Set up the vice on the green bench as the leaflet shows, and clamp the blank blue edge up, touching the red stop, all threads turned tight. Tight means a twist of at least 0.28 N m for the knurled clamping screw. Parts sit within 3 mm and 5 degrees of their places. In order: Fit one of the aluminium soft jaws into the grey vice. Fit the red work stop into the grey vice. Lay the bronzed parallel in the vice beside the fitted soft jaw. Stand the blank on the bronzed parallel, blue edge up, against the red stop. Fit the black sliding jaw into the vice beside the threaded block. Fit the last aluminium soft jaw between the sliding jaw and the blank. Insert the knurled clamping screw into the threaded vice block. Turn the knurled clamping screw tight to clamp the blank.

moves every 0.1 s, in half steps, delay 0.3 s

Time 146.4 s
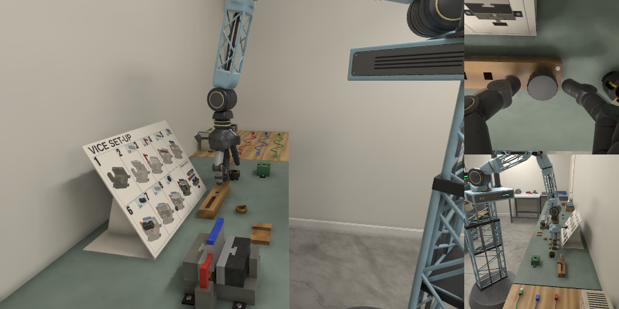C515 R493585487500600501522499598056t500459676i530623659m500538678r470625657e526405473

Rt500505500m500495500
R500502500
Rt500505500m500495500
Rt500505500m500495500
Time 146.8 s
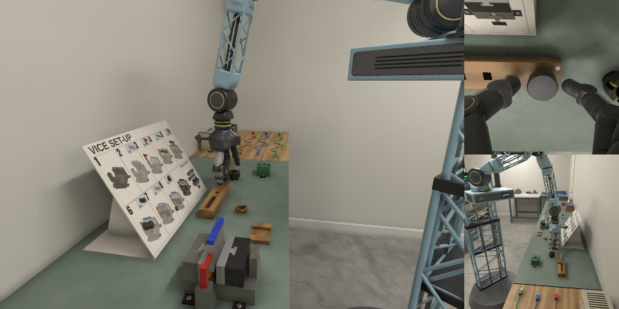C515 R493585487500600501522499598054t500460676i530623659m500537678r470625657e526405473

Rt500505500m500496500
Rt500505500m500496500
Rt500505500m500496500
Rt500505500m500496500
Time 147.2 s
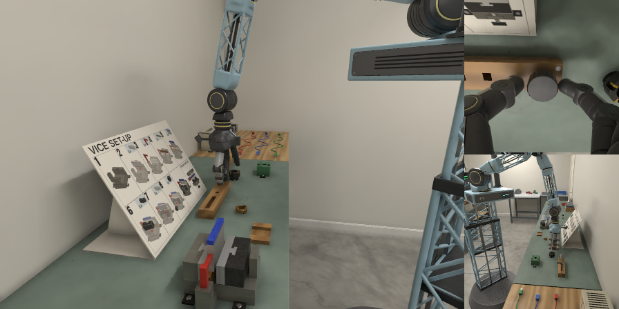C515 R493585487500600501522499598044t500465676i530623659m500532678r470625657e526405473

Rt500501500m500499500
Rt500504499i500501499m500492498r500497502
Rt500509497i500497503m500484495r500494505
Rt500513496i500493506m500479493r500493506
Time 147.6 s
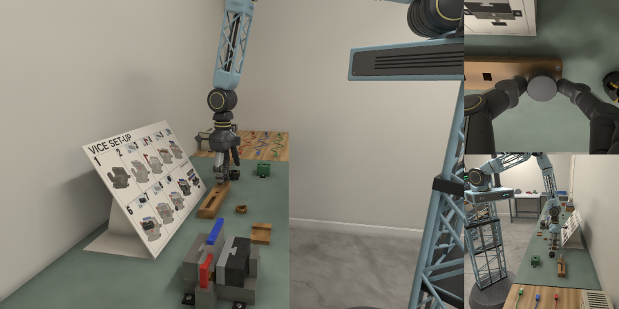C515 R493585487500600501522499598037t500469676i530623659m500530678r470625657e526405473

R500496500i500491507r500492506
R502482500t500514496i500491507m500480493r500492506
R502464500i500493505r500492506
R502442500i500494504r500492505e524450503
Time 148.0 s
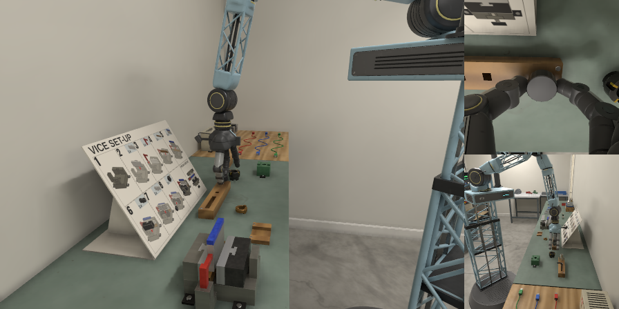C515 R493585487500600501522499598034t500470676i530617664m500528678r470618663e526405473

R500424500t500513496r500492505e531438500
R500418500i500496503r500492505e534432490
R500420500i500495503r500492505e535436487
R500434500i500496502r500492505e529448487
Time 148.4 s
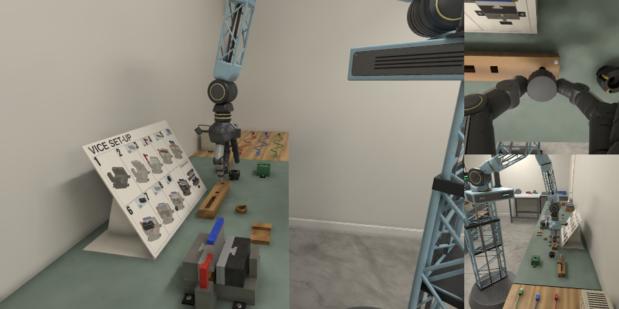C515 R493571487500600501522499598034t500471676i530608670m500528678r470607670e530395473

R500452500i500499500r500494503e522462490
R500474500i500499501e511482496
Ri500496502r500498501e504494499
Ri500496502r500497501
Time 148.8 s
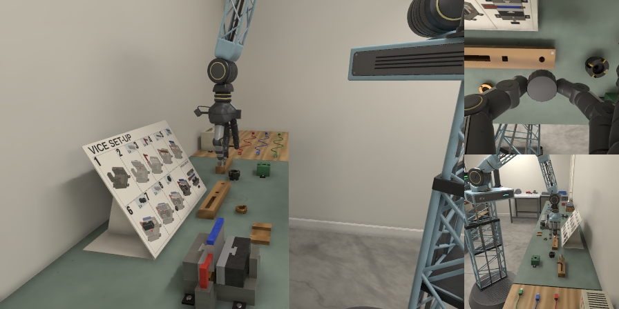C515 R493559487499600501522499598034t500471676i530604672m500528678r470599675e537384470

Ri500501499
Ri500499500
B493500500
B481500500
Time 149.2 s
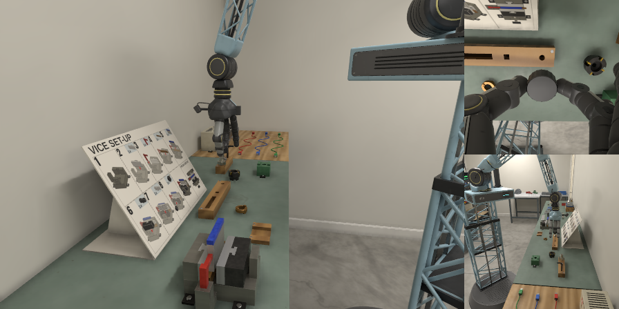C515 R493558487500600501522499598034t500471676i530601674m500528678r470595676e537383470

Ri500496502 B467500500
R505496495 B456500500
B447500500
B441500500
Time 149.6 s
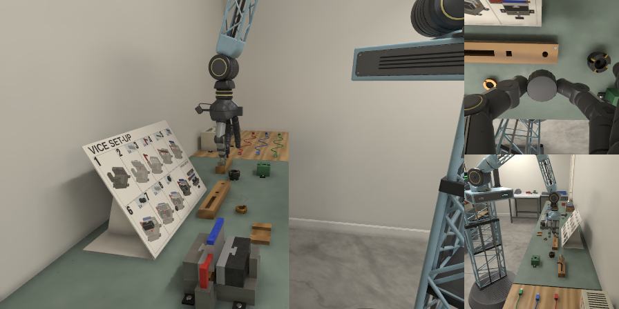C515 R499558479500600500522500598034t500471676i530599675m500528678r470595676e542383465

B437500500
B437500500
B440500500
B447500500
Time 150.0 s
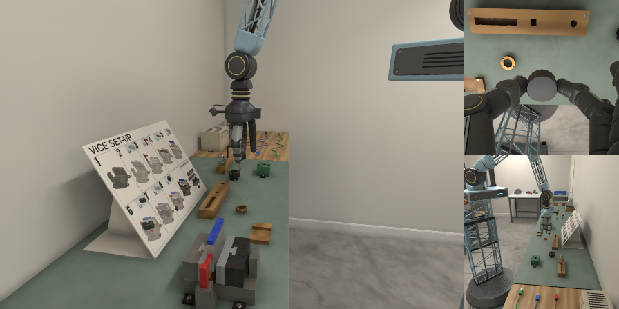C515 R512558462500600500522500598034t500471676i530597676m500528678r470595676e557383445

B456500500
B467500500
B479500500
hold
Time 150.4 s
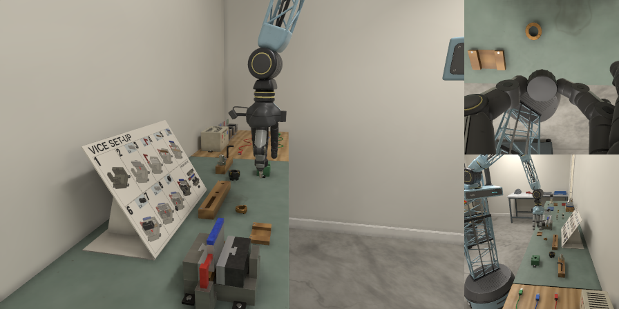C515 R526558443500600501522499598034t500471676i530597676m500528678r470595676e571383427

hold
R499500504498498500500
hold
R502498498
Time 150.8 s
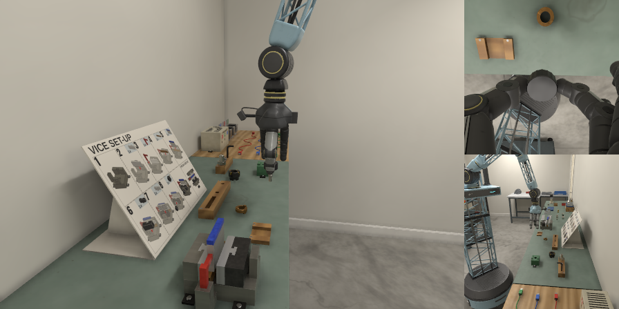C515 R529558439500600501522499598034t500471676i530597676m500528678r470595676e574383423

hold
hold
hold
hold
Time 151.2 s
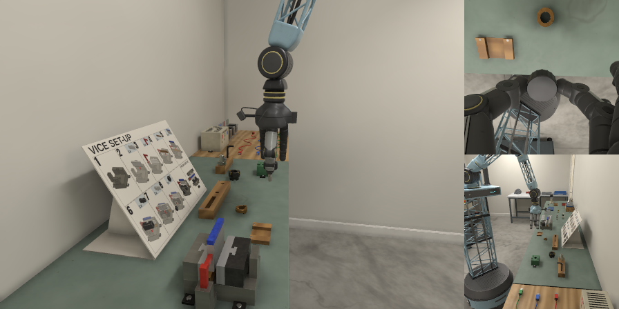C515 R529558439500600500521500598034t500471676i530597676m500528678r470595676e574383424

R500478500
R500454500
R502430500
R504420499
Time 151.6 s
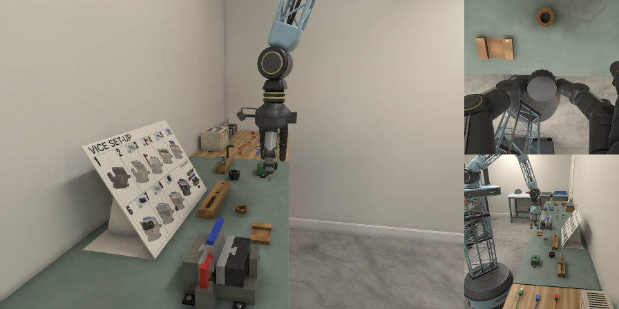C515 R529557439500600500521500598034t500471676i530597676m500528678r470595676e575382423

R500428500
R496448497500500500500
R485478483503498505500
R470500464506494511500
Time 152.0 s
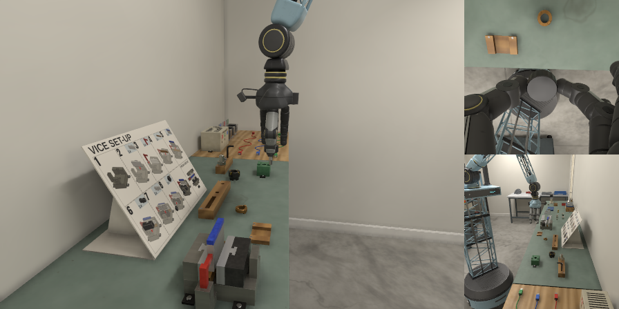C515 R530542439499600500521500598034t500471676i530597676m500528678r470595676e583371420

R460514443513492519500
R454516432517490526500
R459516431517490528500
R465514438517490528500
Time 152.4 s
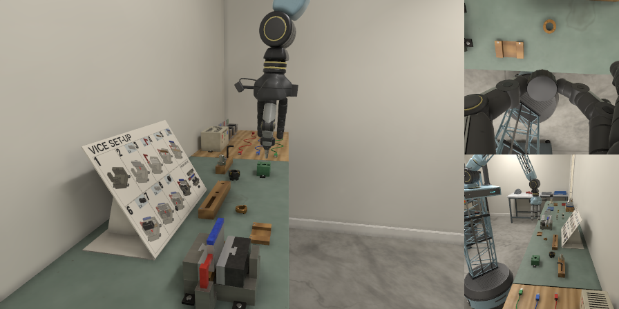C515 R524540433492600505518497598034t500471676i530597676m500528678r470595676e583369412

R472516444517490528500
R477516440517488528500
R483516440517488528500
R490516439519488530500e492536384
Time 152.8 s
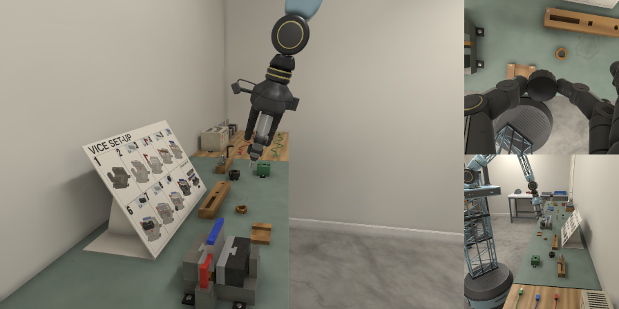C515 R515544418469594516511487599034t500471676i530597676m500528678r470595676e579372392

R496516438520488532500e495544381
R504516438520490532500e498552377
R512516439518490532500e502560378
R517516442520488532500e505568381
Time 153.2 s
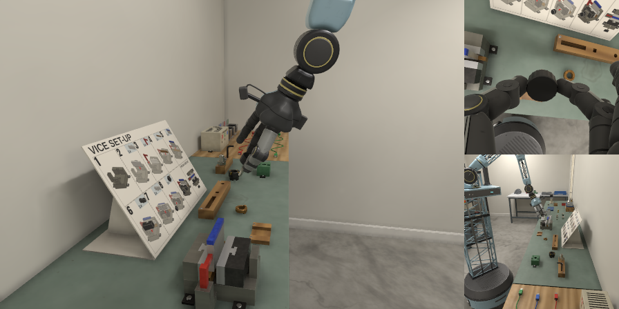C515 R512547405448582523506476597034t500471676i530597676m500528678r470595676e578379370

R523516443520488531500e508576385
R527516446519488530500e512582386
R529516445518488532500e516590389
R533516445518488532500e521600392
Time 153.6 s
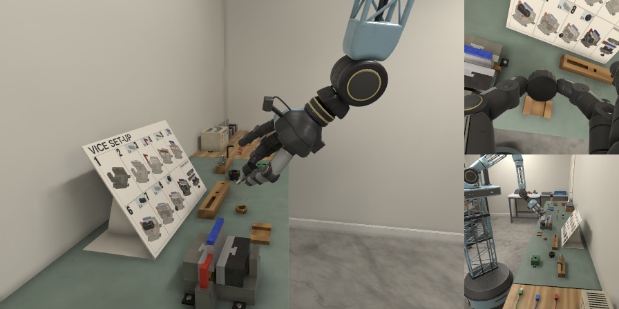C515 R515550393430565528504465593034t500471676i530597676m500528678r470595676e579392346

R535516446520490532500e527606395
R537518446520488532500e526608409
R539520447518488532500e512606441
R541524447518488532500e491598472
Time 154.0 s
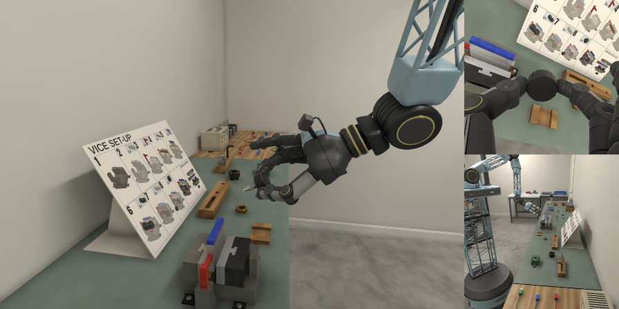C515 R522552381415544528505453588034t500471676i530597676m500528678r470595676e583411323

R543530445518488532500e482604486
R546538444518488532500e486620487
R543550449516488532500e493632486
R534564462513490527500e501638484
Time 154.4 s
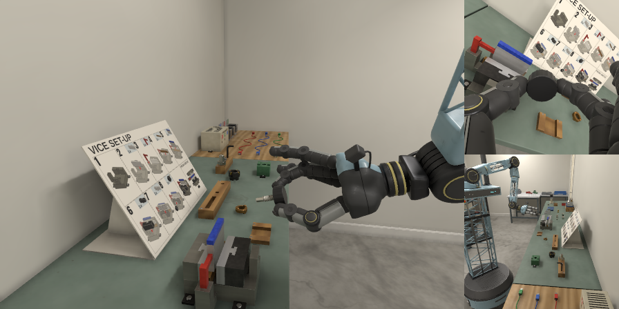C515 R530557369405520524509444582034t500471676i530597676m500528678r470595676e583431315

R523576474512492523500
R505582487
R492586498
R487570506500498500500
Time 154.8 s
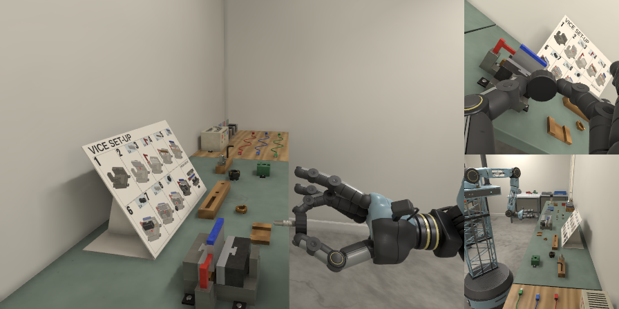C515 R536568362402502519514438578034t500471676i530597676m500528677r470595676e584458312

R491552504e502552509
R496526501e504524501
hold
R500498500
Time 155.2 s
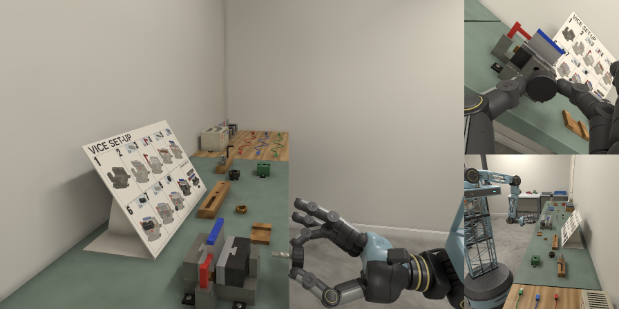C515 R534584362402499518515438577034t500471676i530597676m500528677r470595676e584475314

hold
R500498500
R496498501
R492498500
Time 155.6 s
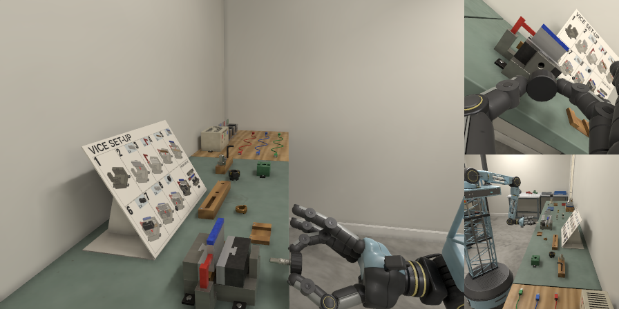C515 R534585362402500518514438577034t500471676i530597676m500528677r470595676e584475314

R488498500
R488498500
R490500500
R490500500
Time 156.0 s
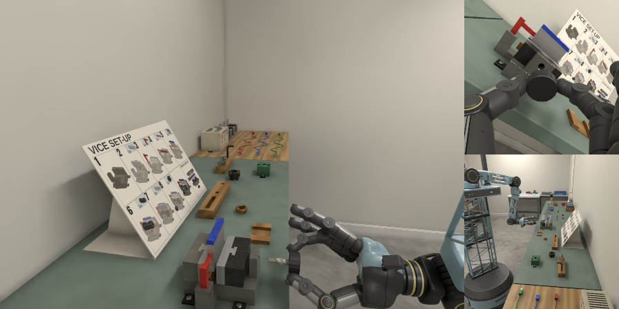C515 R532584362402500518514438577034t500471676i530597676m500528677r470595676e584475314

R489498502500502498500
R489498502
R491498502
R491500502
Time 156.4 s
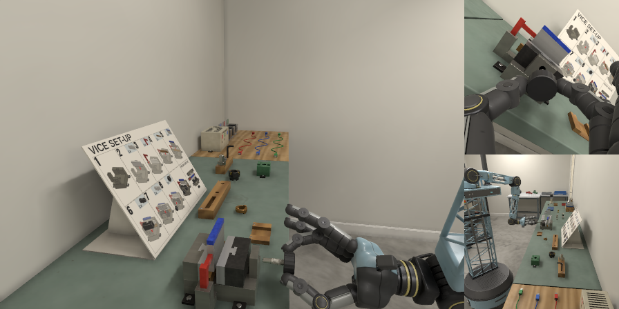C515 R529584362402501519514438577034t500471676i530597676m500528677r470595676e583474315

R489500502
R489500504
R491498504
R491498502
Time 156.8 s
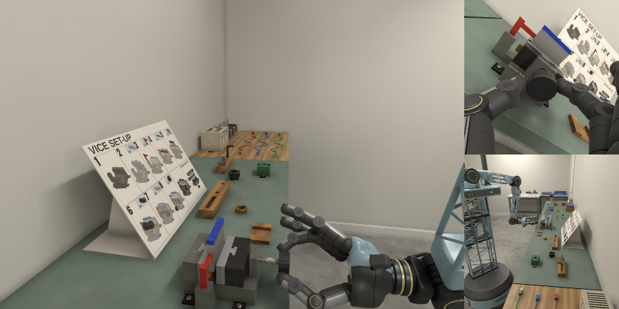C515 R527584362402501519514438577034t500471676i530597676m500528677r470595676e582473316

R491500502
R489500502
R489500502
R491498502
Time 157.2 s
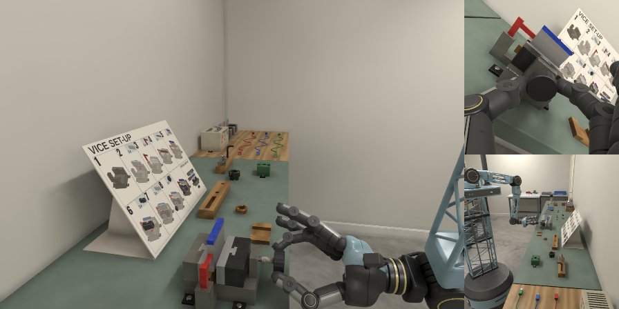C515 R525584362402501519514438577034t500471676i530597676m500528677r470595676e581473317

R500498500
hold
hold
hold
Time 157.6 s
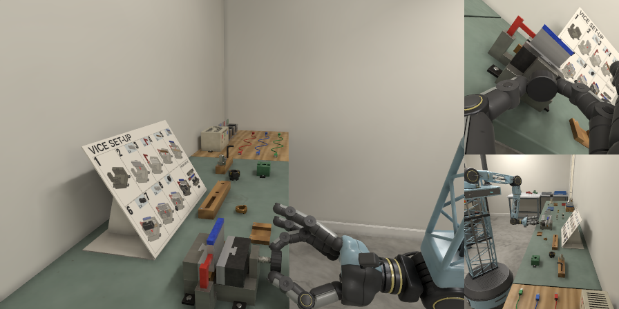C515 R524585363402501519514438577034t500471675i530597676m500528677r470595676e581473317

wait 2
R500498498498500502500
R498498498483500505500
R498498500470500506500
R496498499464500507500
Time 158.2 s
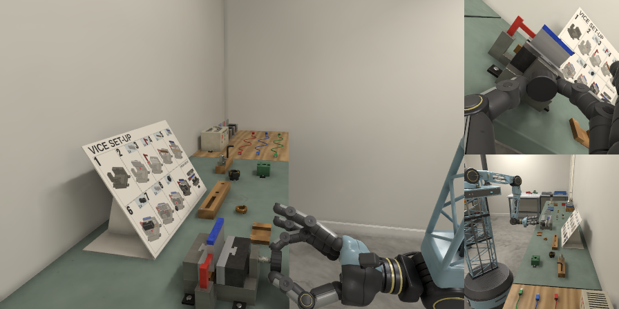C515 R524585363402501519515438577034t500471675i530597676m500528677r470595676e581473317

R496498499462500509500
R498496500462498509500
R496496501462498507500
R496496501462500507500
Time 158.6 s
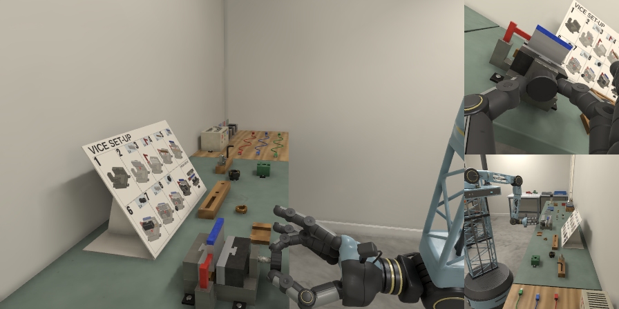C515 R524585363402501519518463591034t500471675i530597676m500528677r470595676e577472322

R496496501462500509500
R496498501462500509500
R496496501464500507500
R496496501476500506500
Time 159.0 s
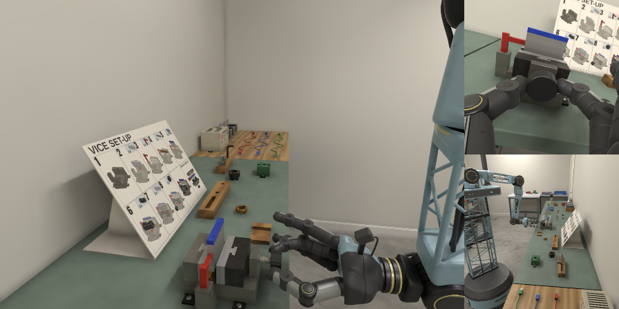C515 R524585363402501519519491598034t500471675i530597676m500528677r470595676e572471328

hold
hold
R500500500
R502498500
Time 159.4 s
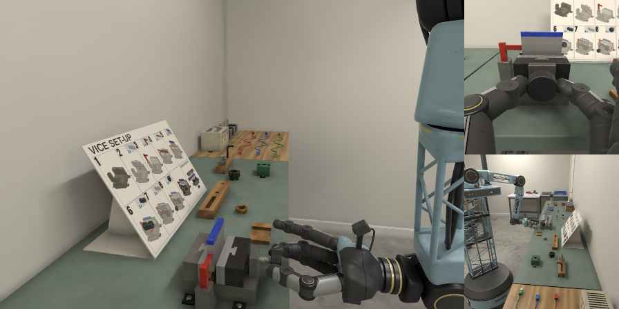C515 R524585362402501519519505598034t500471675i530597676m500528677r470595676e570471332

hold
R504496501e506500491
R506496499e512500482
Re512500482
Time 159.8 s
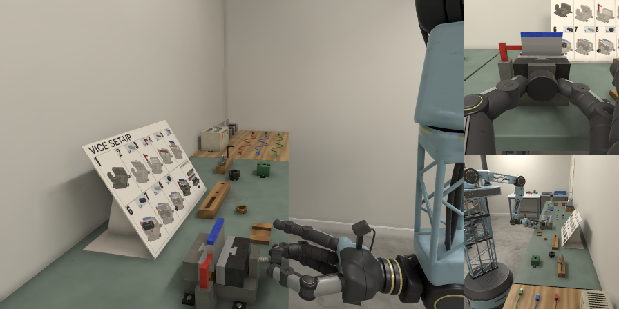C515 R524585362402501519519505598034t500471675i530597676m500528677r470595676e570471332

hold
hold
hold
R506498499t500507498m500490497
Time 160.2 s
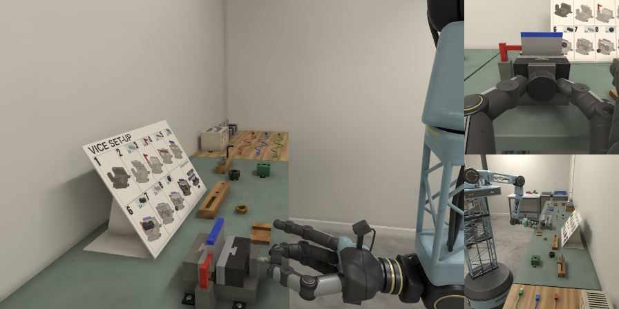C515 R524584363402501519519505598034t500471675i530597676m500528677r470595676e572472329

Rt500499500m500499500
Rm500501500
R506498499t500499500
Rm500500499
Rt500499500m500500499
Rt500494500i500502499m500504500r500502499
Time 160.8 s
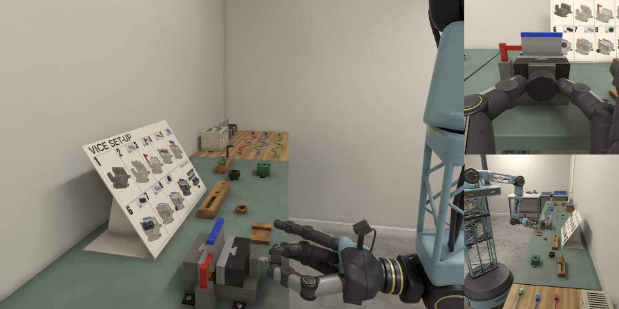C515 R525584362402500519519505598038t500469676i530597676m500530678r470595676e572471329

Rt500492500i500514492m500506500r500515492
Rt500494500i500517490r500520489
R500498500504498499500t500498500i500516490m500502500r500522486
R500494500515496497500t500497500i500514490m500503500r500516489
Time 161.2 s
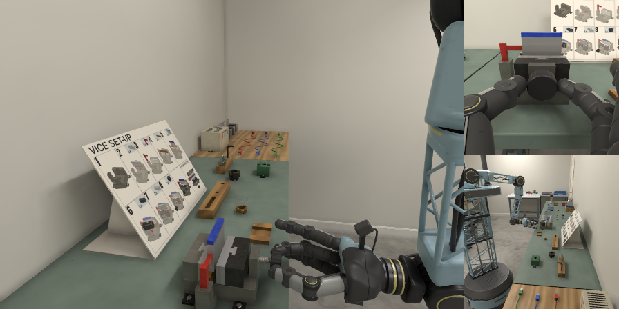C515 R525584362402500519519505598045t500465676i530600674m500533678r470598675e572472329

R500488500528494493500t500494500i500511491m500506500r500510492
R498484500541492490500t500492500i500508493m500508500r500506495
R496482499549490487500i500504496r500503497
R496482497552490486500i500503497r500502498e531478455
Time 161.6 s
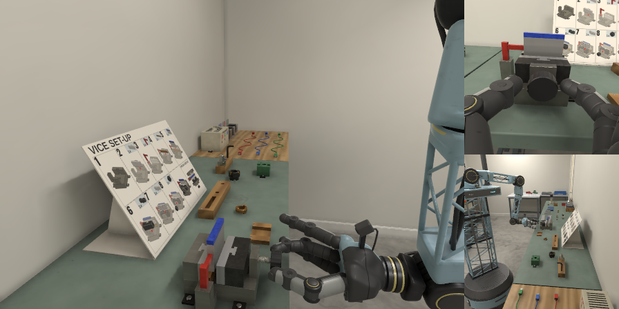C515 R525583362401501516516493598054t500461676i530620661m500538678r470621660e573471326

R496482497552488484500i500503497
R494480497550486483500
R492482498547484479500i500503497
R486486497542480472500i500506494
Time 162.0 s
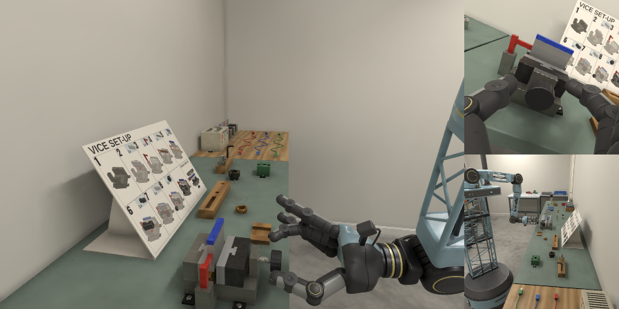C515 R524579361401508508503452587066t500455676i530619662m500543678r470624657e579466318

R482486497537478467500e496424499
R482486498533476466500i500507494
R482486498531478467500e496420507
R488490498525482474500i500503497e504436499
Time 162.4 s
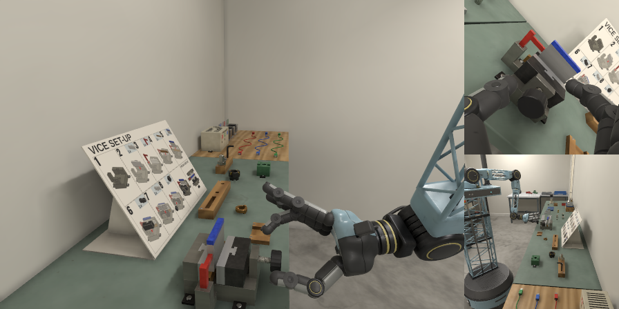C515 R521577360403524499482431570066t500455676i530618662m500544678r470624657e582455313

R492492498516488483500i500503497
R498496500508496491500
Ri500505496
R500500500
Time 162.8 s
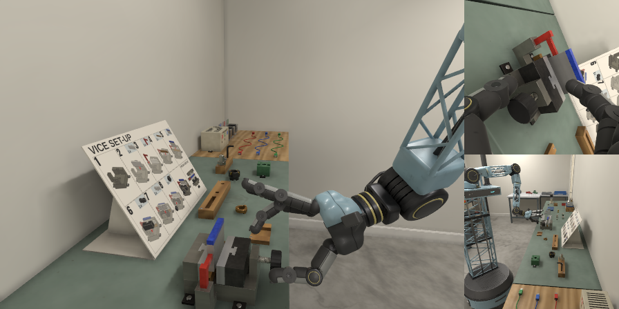C515 R518575360410543492459425552066t500455676i530621660m500544678r470624657e582442314

hold
Ri500501499
R502498500
R504486513
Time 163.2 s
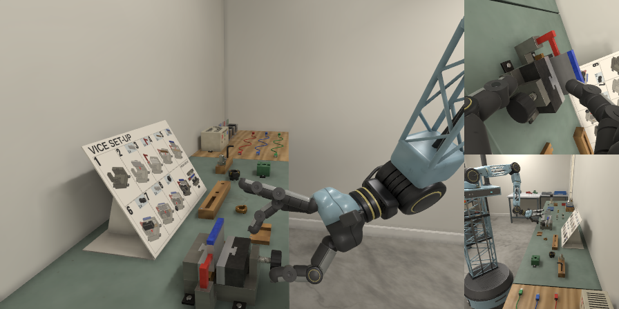C515 R518575360410544493459425551066t500455676i530625657m500544678r470624657e583441313

R507470528498498500500
R507466536
R507474536
R508486540502500498500e492500511
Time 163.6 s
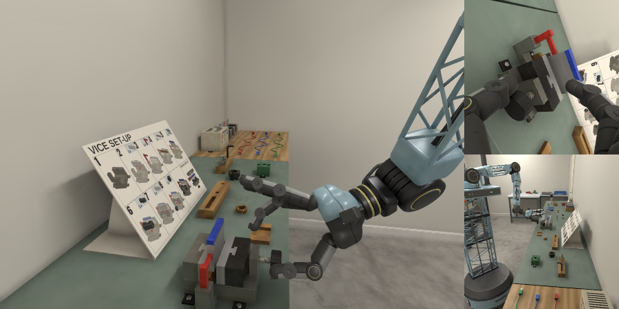C515 R519572362410544492459425552067t500454676i530625657m500544678r470624657e582439315

R508498544t500501500
R509514549
R506526544t500497501
R502532529t500495501
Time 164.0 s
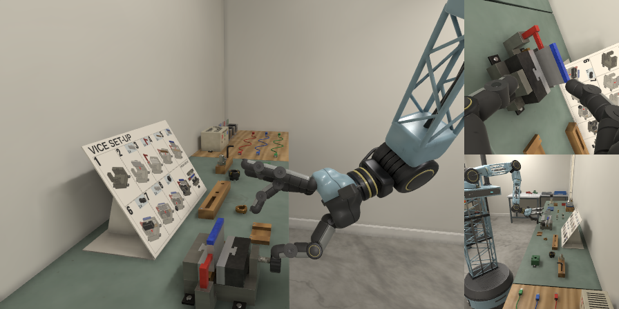C515 R520567369411544491458426553063t500458675i530625657m500544678r470624657e579436318

R503536515t500494501e493546503
R501540504t500492501
R498540489t500491501
R496532479t500491501
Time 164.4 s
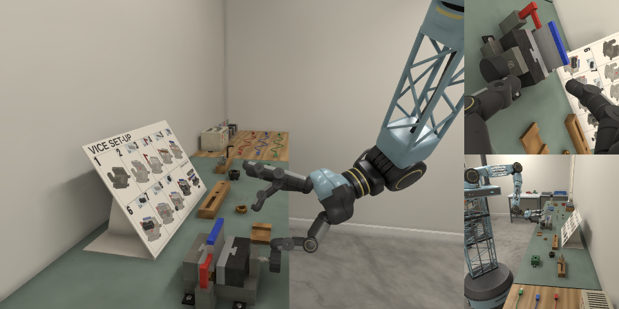C515 R521573376411544492458426552061t500459675i530625657m500544678r470624657e576444321

R496526469t500491501
R494516460
R491504451e519492477
R491488453
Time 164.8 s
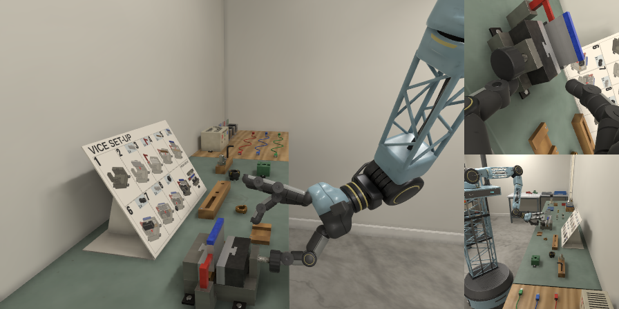C515 R521580374411544492458425551066t500454676i530625657m500544678r470624657e576450321

R493478462t500503499
R494472476t500506499
R495466485t500508499
R499462496t500509499
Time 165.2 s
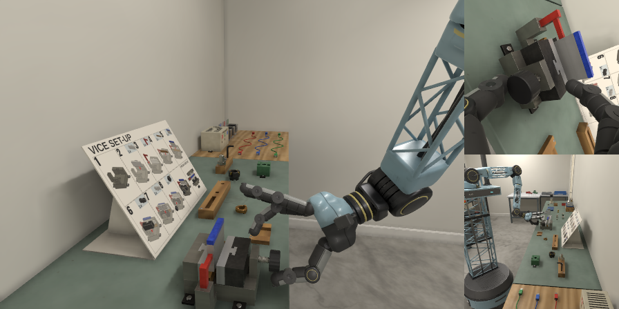C515 R519579365411544492458425551075t500446677i530625657m500544678r470624657e580446316

R501462506t500511499e504464501
R504468521t500511499e502476502
R506474532t500511499
R506486540t500509500
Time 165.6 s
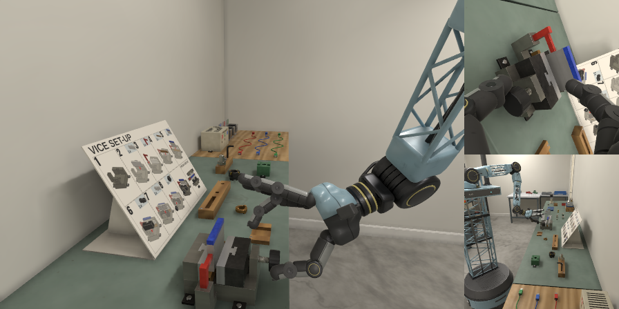C515 R518572363411544491458425552072t500448676i530625657m500544678r470624657e581438316

R507498546t500506500
R507512548
R504524542t500500501
R505530527t500496501e488544508
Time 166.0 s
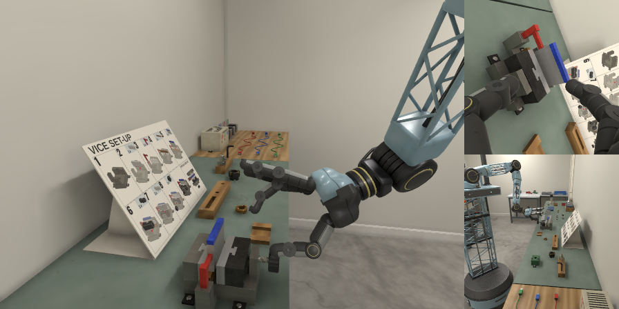C515 R520568371411545491458426553061t500460675i530625657m500544678r470624657e579436319

R505532517t500494501e493546505
R501536504t500491501e496538501
R497536493t500491501e498532500
R498532481t500491500e502526490
